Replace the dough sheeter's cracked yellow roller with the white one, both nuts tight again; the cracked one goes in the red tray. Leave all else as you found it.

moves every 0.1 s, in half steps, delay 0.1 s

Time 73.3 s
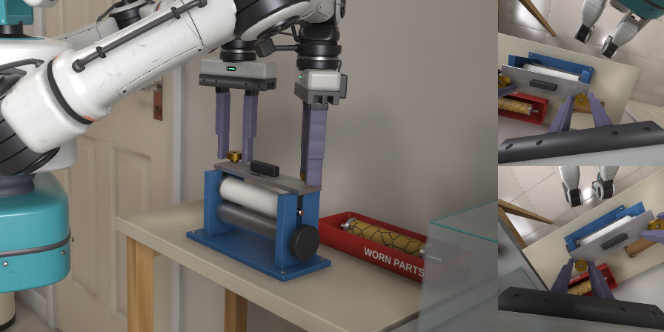C513 R525559485500600500472500596037e502492414 L495559520500600500403499526037e441501571

R500500500500392500500 L500500500500392500500
R500500500501392502500 L500500500500392500500e490480497
R500500500501390502500e506514498 L500500500500392500500
R500500500500390500500 L499498498500392500500
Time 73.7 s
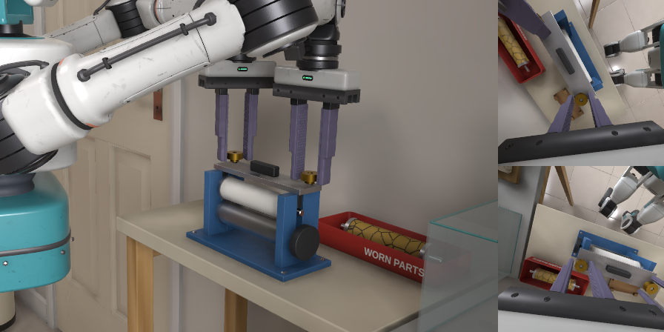C513 R526559485499600500410500544037e504496413 L495559520500600500416500446037e439496570

R498498501502392499500 L499498498500390500500e491478492
R500500500500392500500 L500500500500390500500
R502500499500392500500 L500500500500392500500
R500500500500392500500e506510501 L500500500500392500500e492474489
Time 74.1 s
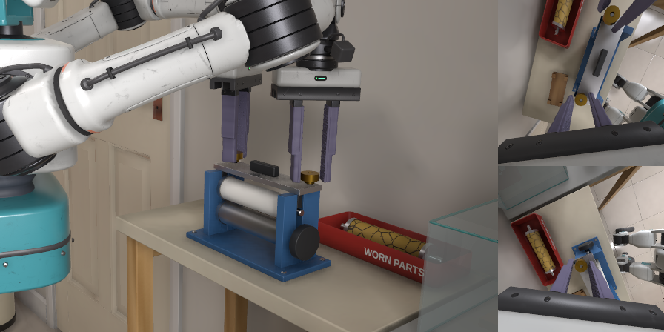C513 R525559485500600500407500463037e506500413 L495559520500600500483500401037e438492568

R500500500500392500500 L500500500500392500500
R498500501500392500500 L497498500500392500500e490474487
R500500500500392500500 L500500500500392500500
R500498500500392500500 L500500500500392500500e490474483
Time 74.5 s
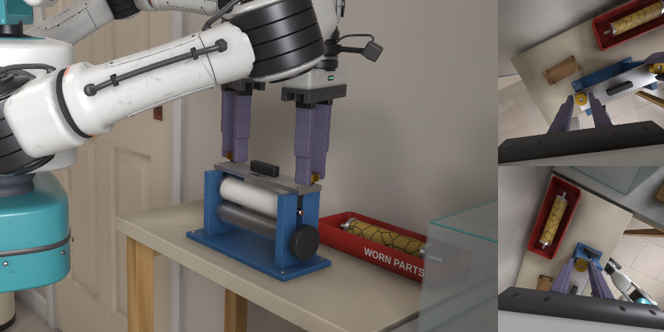C513 R525559485500600500464500407037e507502413 L495559520500600500561500421037e436486565

R500500500500394500500 L500500500500394500500
R500500500500406500500 L500498500500408500500
R500500500500424500481e501502502 L500498500500426500481e492480486
R500500500500458500500 L500500500500456500500
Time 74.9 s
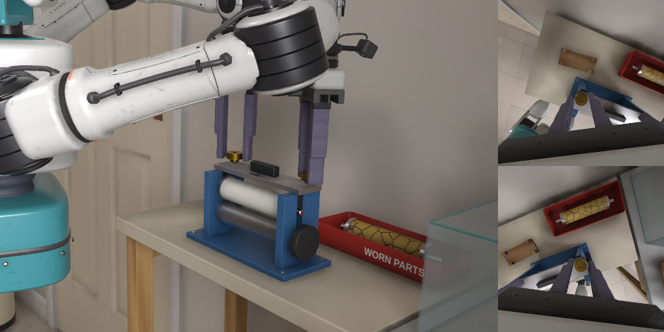C513 R525559485500600500533500406037e508505413 L495559520499600500598501480037e434481562

R500500500500486500500
hold
hold
hold
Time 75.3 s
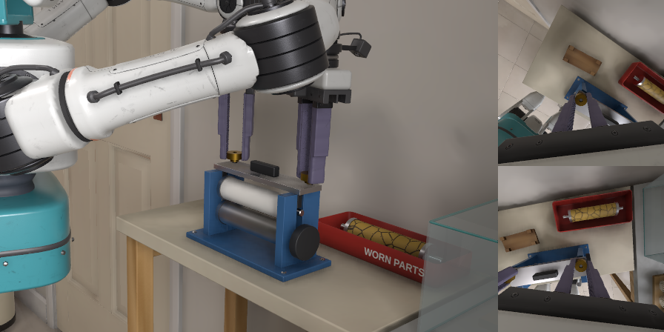C513 R525558485500600500539500408027e508505413 L495559520499600500599501486027e433480561

R500500500500506500500 L498500501500506500500
R500500500500532500500 L498500501500532500500
R500500500500562500500 L498500501500562500500
R500500500500586500500 L498500501500586500500e508518514
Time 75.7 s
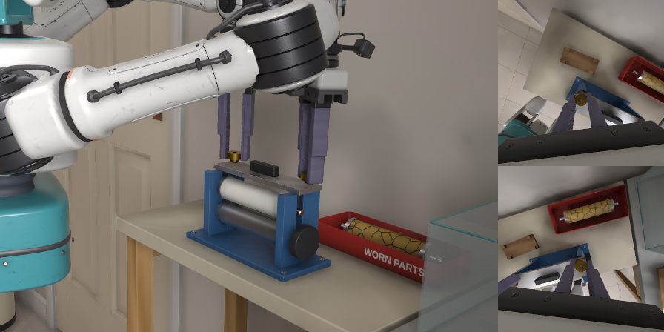C513 R525558485500600500523500403027e508504413 L495559520500600500595500469027e434481562

R500500500500600500500 L498500501500602500500
R500500500500606500500 L498500501500608500500
R500502500500608500500e493482500 L498500501500608500500e508524514
R500502500500610500500 L498500501500608500500
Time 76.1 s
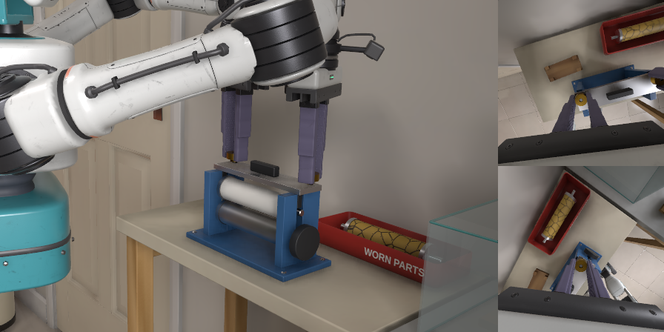C513 R525559485500600500441500419027e507501413 L495559520500600500538500408027e436488566

R500502500498610501500 L498500501500610500500e508522511
R500502500498608501500 L498500501500610500500
R500500500500608500500 L498500501501608502500
R500500500500608500500 L498500501501608502500e509522508
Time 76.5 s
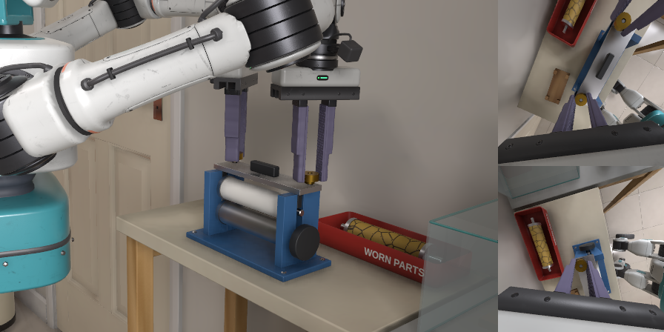C513 R525559485500600500401500490027e505498413 L495559519500600500457500410027e438493569

R500500500500610500500 L498500501500610500500
R500500500500610500500e491480502 L498500501501608502500e506520505
R501500502500608500500 L498500501501608502500
R501500502500608500500 L498500501501608502500e506520505
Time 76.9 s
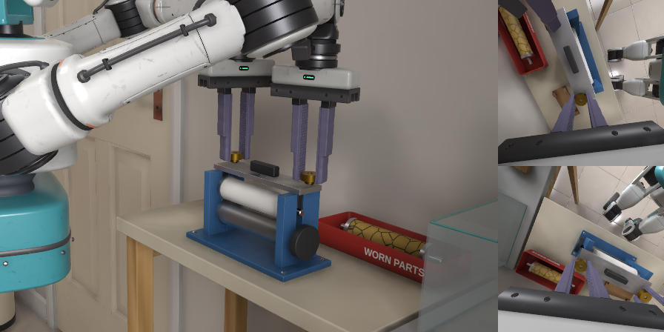C513 R525559485500600500425500567027e504494413 L495559519500600500404500471027e440498570

R501500502500608500500 L498500501501608502500
R501500502500608500500 L498500501501610502500e505516504
R500500500500608500500 L498500501501610502500
R500500500500610500500e486476505 L498500501501608502500e506514501
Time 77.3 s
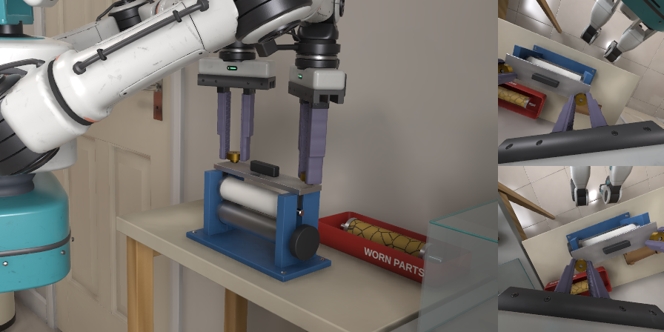C513 R525559485500600500499500600027e502491414 L495559519500600500414500551027e441502571

R502500499500610500500 L498500501501608502500
R502500499500608500500 L498500501501608502500
R502500499500606500500 L498500501501606502500e504510499
R502500499500594500500 L498500501501594502500
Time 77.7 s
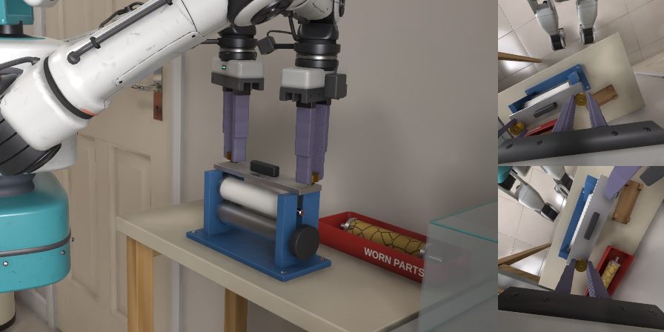C513 R525559485500600500573500569027e499486415 L495559519500600500479500598027e442505572

R502500499500574500510e488482507 L498500501501574502510
R502500499500542500500 L498500501501542502500
R502500499500514500500 L500500500501514502500
hold
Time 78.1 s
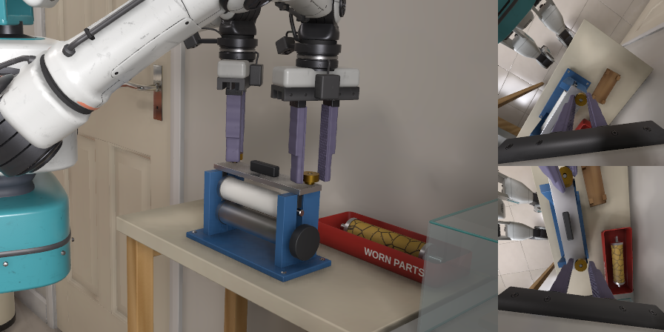C513 R526559485500600500592500539037e497483416 L495559520500600500514500599028e443507572

R498500501
L500500500
hold
hold
R500500500500470500500 L500500500500470500500
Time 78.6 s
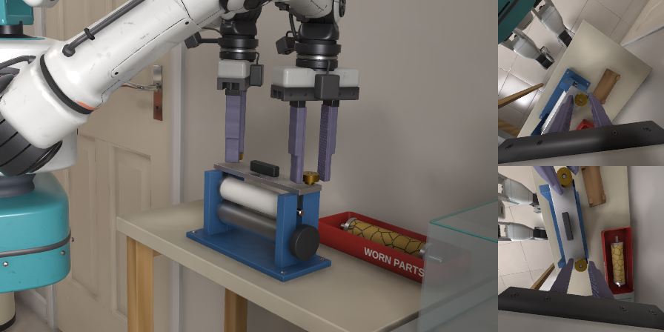C513 R525559485500600500592500539037e497483416 L495559520499600500514500599037e443507571

R500500500500436500500 L500500500500436500500
R500500500500412500500 L500500500502412499500e494484499
R500500500500398500500 L500500500502398499500
R500500500500394500500 L500500500500394500500
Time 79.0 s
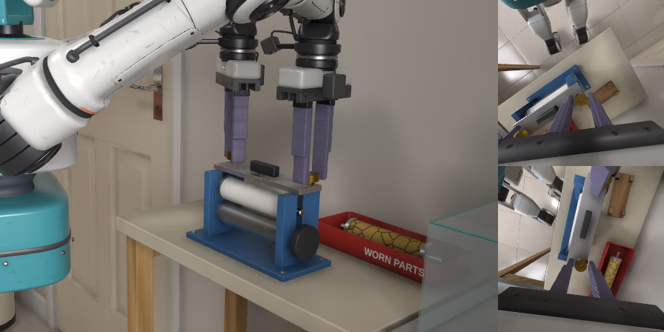C513 R525559485500600500560500580037e499486415 L495559520500600501463499593037e443505571

R500500500500392500500 L500500500499392498500e493482500
R500500500500392500500 L500500500500392500500
R500500500500392500500e508516497 L498500501500392500500e492480496
R502502499500392500500 L500500500500392500500
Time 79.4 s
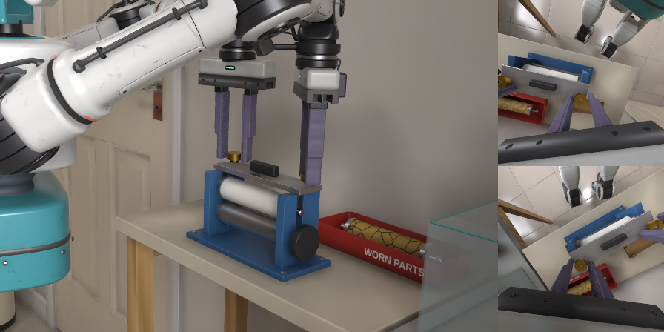C513 R525559485500600500472500596037e502492414 L495559520500600500403500526037e441501571

R500500500500392500500 L500498500500392500500
R500500500500392500500 L502500499500392500500e494478495
R500500500500392500500 L500500500500390500500
R500500500500390500500 L500500500500390500500
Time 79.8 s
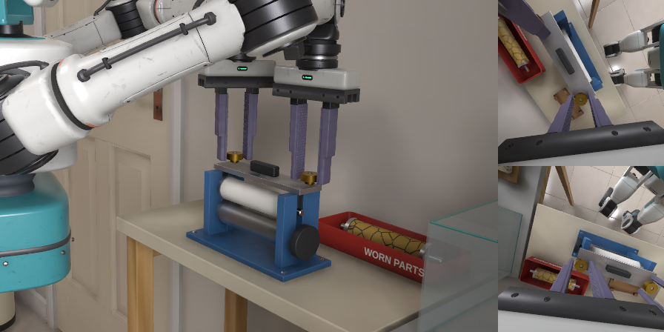C513 R525559485500600500410500544037e505496413 L495559520500600500416500446037e439496570

R500500500500390500500e506514498 L500500500500392500500e491478492
R500502500500392500500 L500500500500392500500
R499500498500392500500 L498500501500392500500e490474490
R500500500500392500500 L500500500500392500500
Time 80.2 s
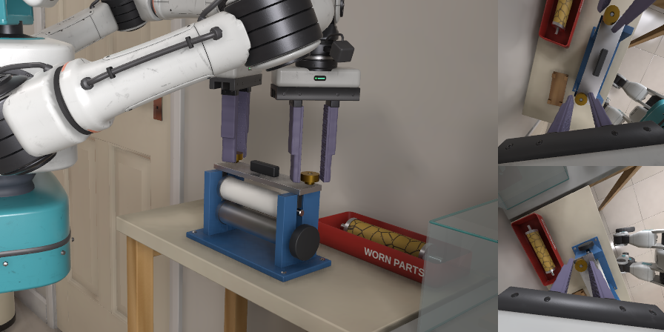C513 R525559485500600500407500463037e506500413 L495559520500600500483500401037e437491568

R500500500500392500500 L499500498500392500500
R500500500500392500500e504510502 L500500500500392500500e492476486
R500500500500392500500 L500500500500392500500
R500500500500392500500 L500498500500392500500
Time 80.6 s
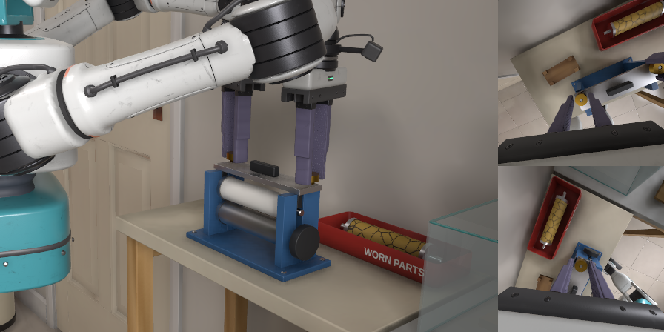C513 R525559485500600501464501407037e507502413 L495559520500600500561500421037e436486565

R500502500498394501500 L500500500500394500500e491472482
R500500500500406500500 L500500500500406500500
R500500500500424500500 L500500500500426500500
R500500500500458500500 L500500500500458500500
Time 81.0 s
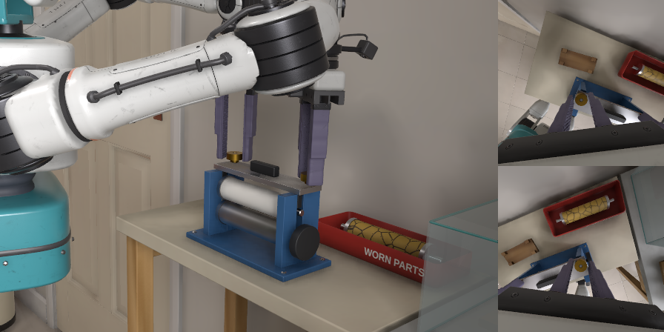C513 R525559485500600500528501404037e508505413 L495559520499600500597501474037e434482563

R501500502500486500500
R500500500
R500500500500502500481 L500500500500500500481
hold
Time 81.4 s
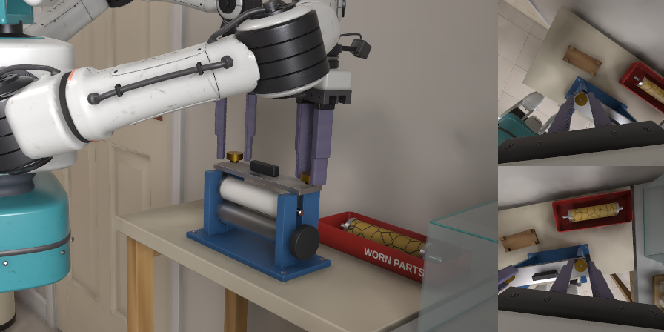C513 R525559485500600500539500408037e508506413 L495559520499600500599501486037e434481562

hold
hold
hold
hold
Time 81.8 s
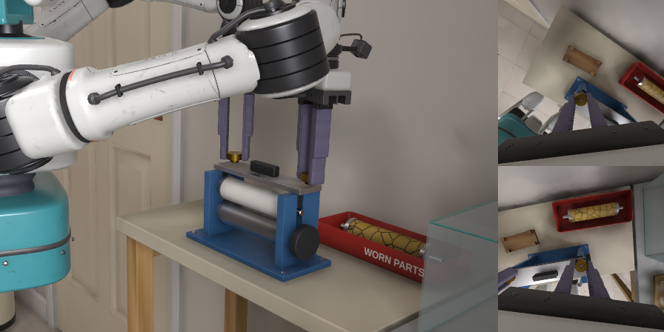C513 R525559485500600500539501408027e508506413 L495559520500600500599500486027e434481562

R500500500499504498500 L500500500500506500500
R500500500499530498500 L499502498500532500500
R500500500500562500500e494486499 L499502498500562500500e503512508
R500500500500586500500 L499502498500586500500
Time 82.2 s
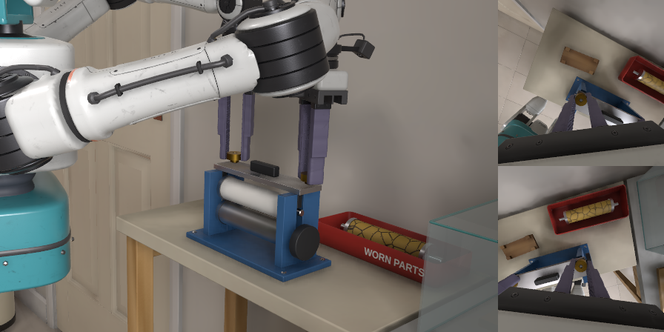C513 R525559485500600500516500401027e508504413 L495559520500600500593500462027e434483563

R500500500500600500500 L499502498500602500500
R500500500500606500500 L497502500500608500500e508522517
R500500500498608501500 L497502500500608500500
R500500500498610501500 L497502500500610500500
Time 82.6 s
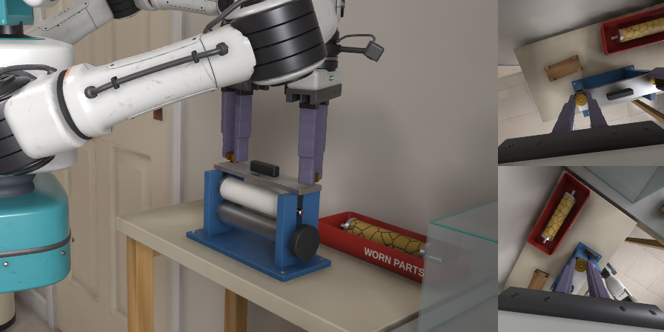C513 R525559485500600500441500419027e507502413 L495559520500600500539500408027e436488566

R500500500500610500500e493482500 L497502500501610502500e508524511
R500500500500608500500 L497502500501610502500
R500500500500608500500 L498502501501610502500e509522508
R501500502500608500500 L498502501501610502500
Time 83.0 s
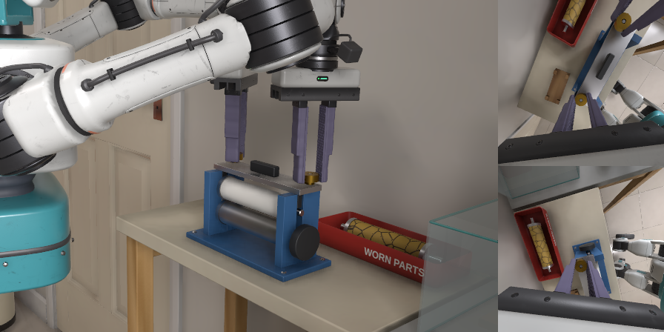C513 R525559485500600500401500490027e505498413 L495559519500600500457500410027e438493569

R501500502500608500500 L498502501501610502500e508522507
R501500502500610500500 L498502501501608502500
R501500502500610500500e491478502 L498502501501608502500e508518504
R501500502500608500500 L498502501501608502500
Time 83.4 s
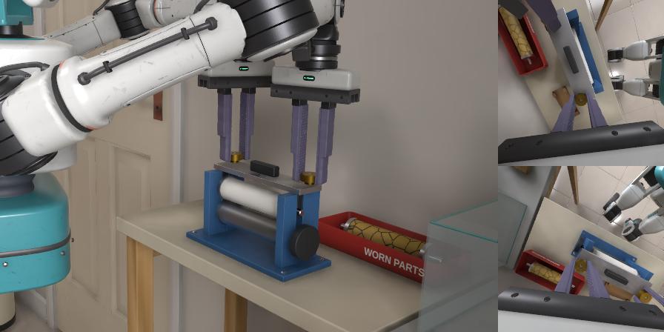C513 R525559485500600500426500567027e504495413 L495559519500600500404500471027e440498570

R501500502500608500500 L498502501501608502500
R501500502500608500500 L498502501501608502500e507520502
R503500500500608500500 L500502503501608502500
R503500500500610500500e486476505 L500502503501608502500e506514501
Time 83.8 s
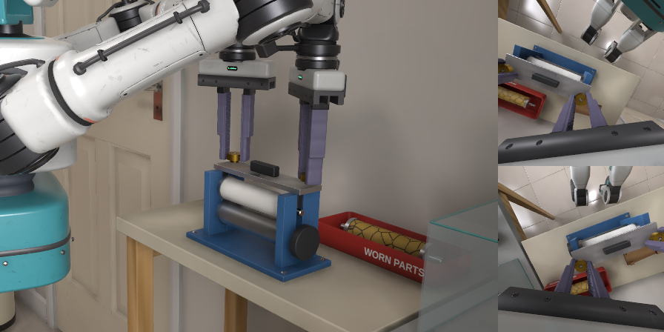C513 R525559485500600500499500600027e502491414 L495559519500600500414500551027e442503571

R503500500500610500500 L500502503501610502500
R503500500500608500500 L500502503501610502500
R502500499500606500500 L500502503501606502500e504512499
R502500499500594500500 L501502502501592502500
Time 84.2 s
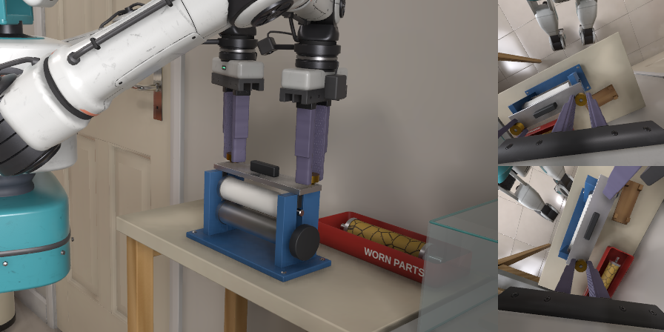C513 R525559485500600501573500569027e499486415 L495559519500600500479500598027e443506572

R502500499500574500510 L501500502500574500510
R502500499500542500500 L501500502500544500500
R502500499498514501500
hold
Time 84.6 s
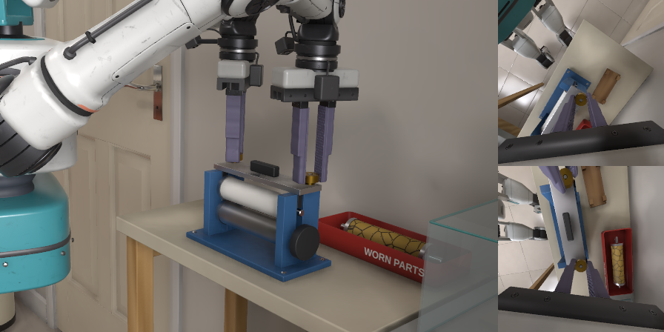C513 R525559485500600500592500539037e498484415 L495559520500600500515500599033e443508572

R500500500500500500500 L500500500
hold
R500500500500494500500 L499500498502494499500
R500500500500468500500 L500500500500470500500
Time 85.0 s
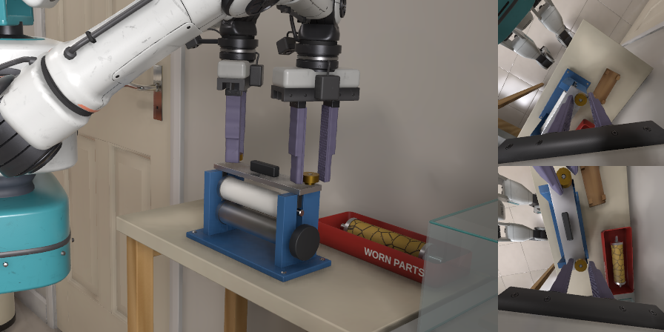C513 R525559485500600500592500540037e498485415 L495559520500600500513500599037e443508572

R500500500500438500500e505506496 L500500500500440500500e497486500
R500500500500414500500 L500500500500414500500
R498500501500400500500 L500500500500398500500
R500502500500394500500 L500502500500392500500e493482498
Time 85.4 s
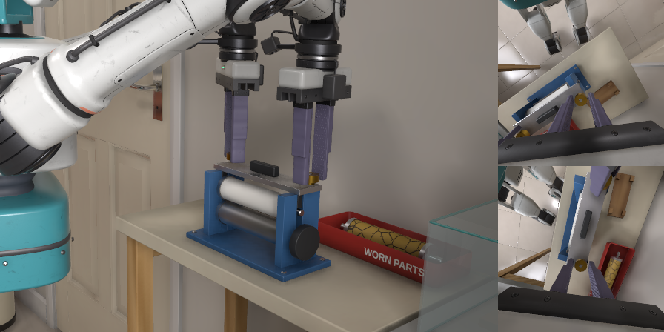C513 R525559485500600500552500585037e500488415 L495559520500600500454500589037e442505572

R502502499500392500500 L500500500500392500500
R500500500502392499500 L500498500500392500500
R500500500502392499500e509514496 L500500500500392500500e495480496
R499500498500392500500 L500500500500392500500
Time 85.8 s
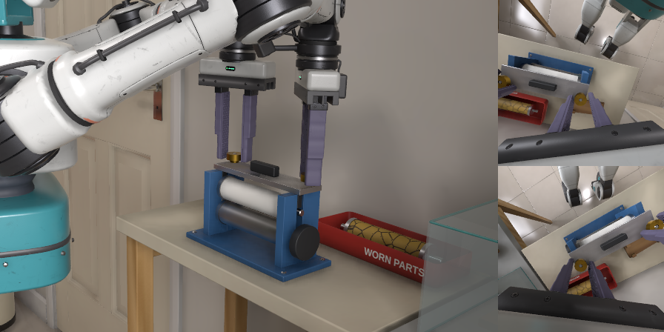C513 R525559485500600500472500596037e503492413 L495559520500600500403500526037e441501571

R500500500500390500500 L500500500500392500500
R501500502500390500500 L500500500500390500500e494480495
R500500500500392500500 L500500500500390500500
R499500498500392500500 L500500500502392499500e492478493
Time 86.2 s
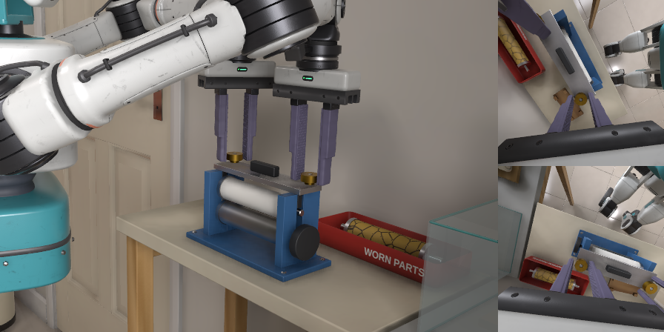C513 R525559485500600500410500544037e505496413 L495559520500600500416500446037e439497570

R500500500500392500500 L500500500500392500500
R500500500500392500500e504510499 L500500500500392500500e493476490
R500500500500392500500 L500500500500392500500
R500500500500392500500 L499498498500392500500
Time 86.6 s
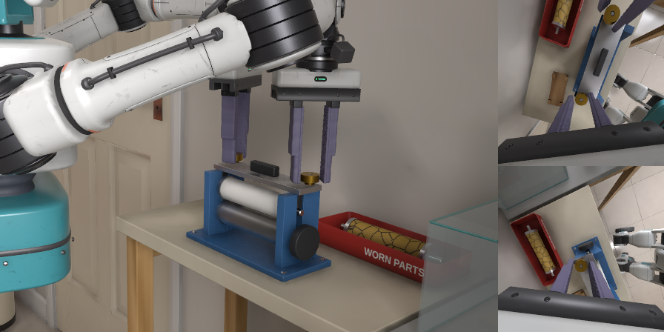C513 R525559485500600500407500463037e506499413 L495559520500600500483500401037e438492568

R500502500500392500500 L500500500500392500500e490476487
R500500500500392500500 L502500499500392500500
R500498500500392500500e504508502 L500500500500392500500e490474487
R500500500500392500500 L500500500500392500500
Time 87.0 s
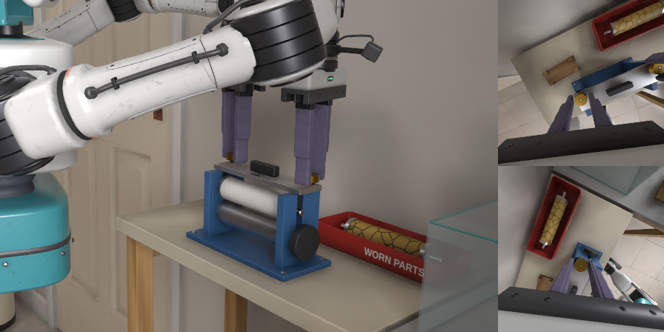C513 R525559485500600500464500407037e507503413 L495559520499600501561501421037e436487565

R500500500500394500500 L500500500499394498500e488474484
R500502500500406500500 L500500500500406500500
R500500500500424500500 L500498500500426500500
R500500500500456500500 L500500500500458500500
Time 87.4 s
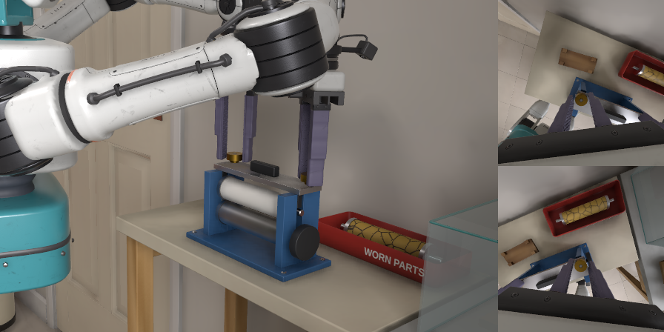C513 R525559485500600500533500406037e508506413 L495559520499600500598501480037e434482562

L500500500500486500500
L500500500
R500500500500502500481 L500500500500502500481
hold
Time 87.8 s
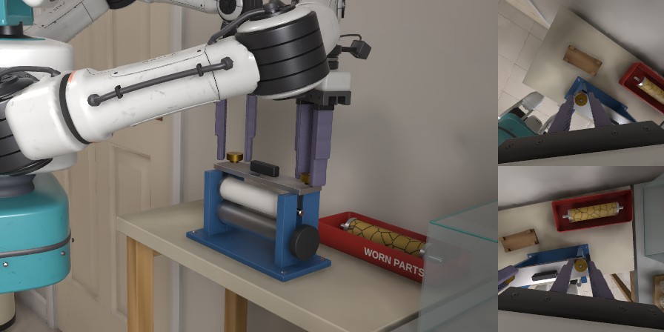C513 R525559485500600500539500408037e508506413 L495559520499600500599501486037e434482562

hold
hold
hold
hold
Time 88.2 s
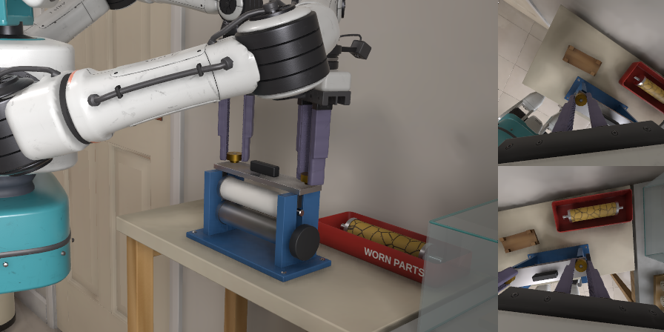C513 R525559485500600500539501408027e508506413 L495559520499600500599501485027e434482562

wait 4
L497500500
hold
hold
R500500500499546498500e497488500 L497500500500546500500e500506507
R500500500499592498500 L497500500500592500500
R500500500500606500500 L497500500500606500500
R500500500498606501500 L497500500500608500500e508524517
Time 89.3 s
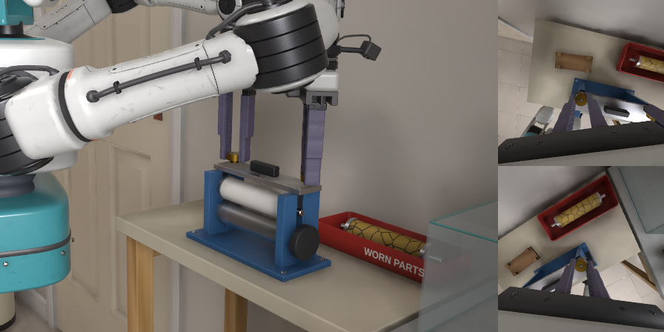C513 R525559485500600501485501401027e508504413 L495559520500600500577500437027e435486565

R500500500498608501500 L497500500500610500500
R500500500500608500500e493480500 L497500500498610501500e508524514
R500500500500608500500 L497500500498610501500
R500500500500608500500 L496500501500610500500
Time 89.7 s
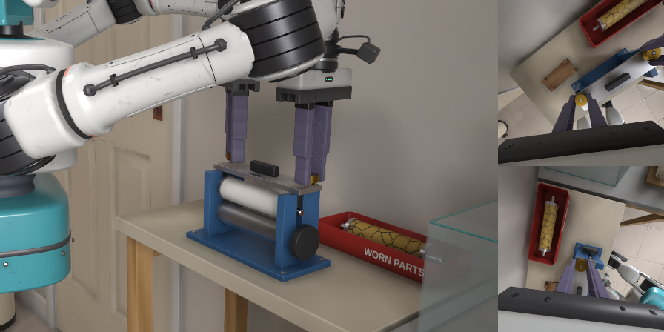C513 R525559485500600500417500444027e506500413 L495559520500600500505500400027e437491568

R500500500500608500500 L496500501501608502500e507520510
R500500500498608501500 L496500501500608503500
R500500500498608501500 L496500501501610502500
R500500500500608500500e491480502 L496500501501610502500e506520505
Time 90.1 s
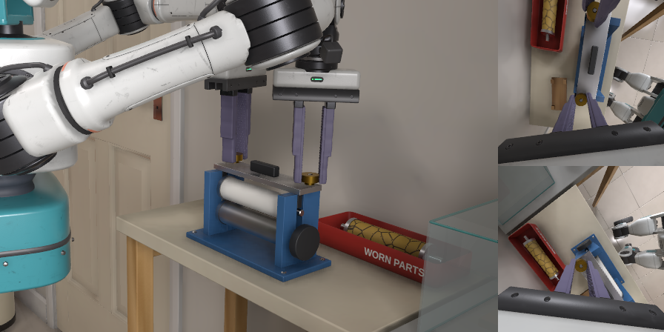C513 R525559485500600500403500523027e505498413 L495559519501600500430500428027e439496570

R500500500500608500500 L496500501501610502500
R500500500500608500500 L497500502501610502500e508520504
R500500500500608500500 L497500502501610502500
R500500500500608500500 L497500502501608502500e507516502
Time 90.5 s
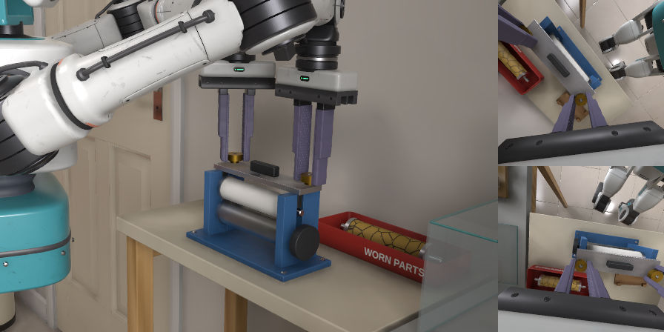C513 R525559485500600500451500587027e503494413 L495559519500600499400500503027e441501571

R500500500500608500500 L497500502501608502500
R500500500500608500500 L497500502503610500500e506514501
R500500500500608500500e486476505 L498500501503610500500
R500500500500606500500 L498500501501606502500
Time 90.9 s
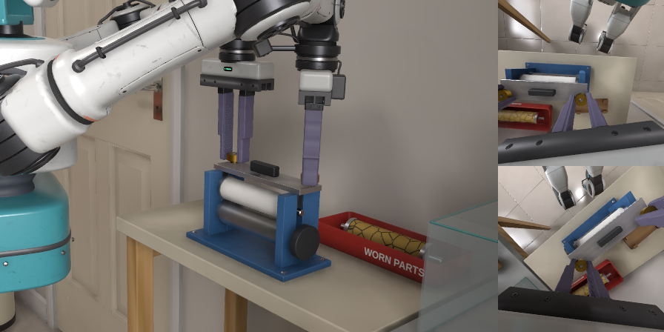C513 R525559485500600500531500595027e501489414 L495559519500600500435500576027e442504572

R500500500500594500500 L498500501501594502500
R500500500500578500500 L498500501501578502500e503508500
R500500500500564500500 L498500501501564502500
R500500500500554500500 L498500501501554502500
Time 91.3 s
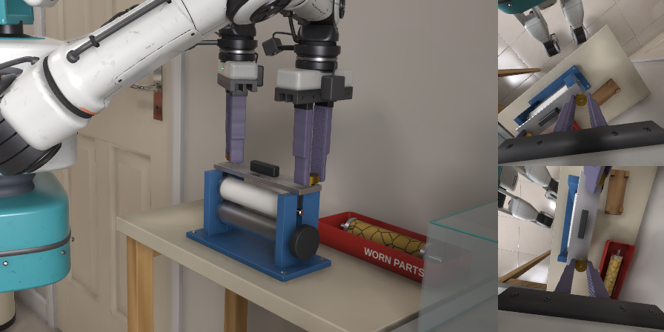C513 R525559485500600500580500560027e499486415 L495559519500600500490500600027e443507572

R500500500500542500500 L498500501501542502500
R500500500500532500500 L498500501500532500500
R500500500500520500500 L498500501500520500500
hold
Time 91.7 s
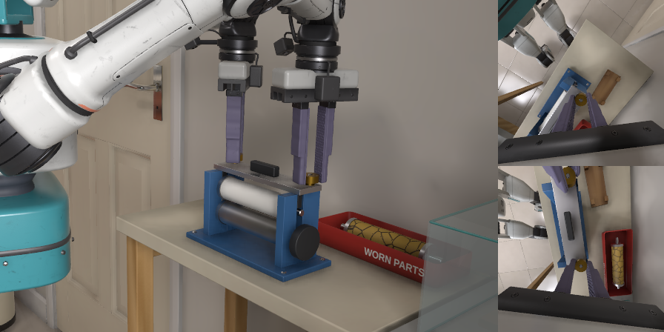C513 R525559485500600500591500541027e498485415 L495559520500600500512500599027e443508572

hold
R500500500500504500521 L500500500500504500521
hold
hold
hold
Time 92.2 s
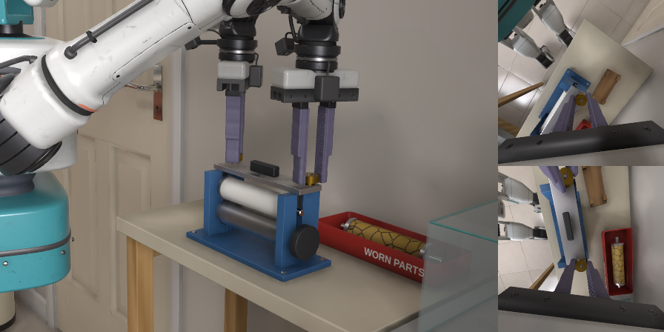C513 R525559485500600500592500540027e498485415 L495559520500600500514500599047e443508572

hold
hold
R500496500500500500500 L500496500
R500476500500494500500 L500476500500494500500
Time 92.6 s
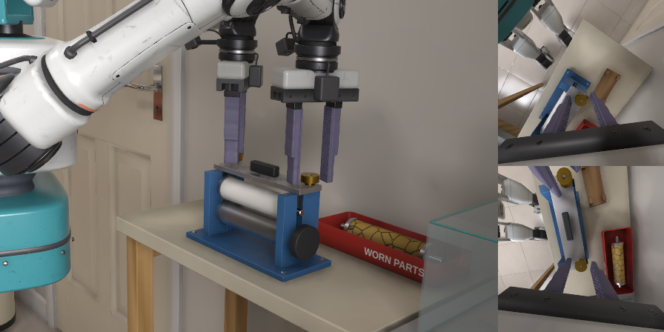C513 R525559485500600500592500539048e498484415 L495559520500600500514500599048e443508572

R500450497500488500500 L497450500500488500500e494464489
R498426487500482500500 L486426498500482500500e482436486
R493414470500474500500 L469414496500474500500e469420489
R485424441500460500500 L438424492500460500500e452424503
